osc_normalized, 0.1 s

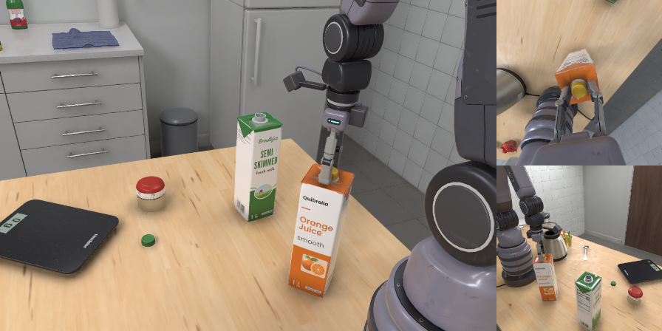R 253 35 1139, -1 0 -100, 75 -66 0, 30. Camera -237 324 1461, 82 -26 -51, -27 -96 5

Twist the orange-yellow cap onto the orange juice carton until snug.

[0.003, -0.001, 0.022, -0.002, 0.009, 0.002, 0.02]
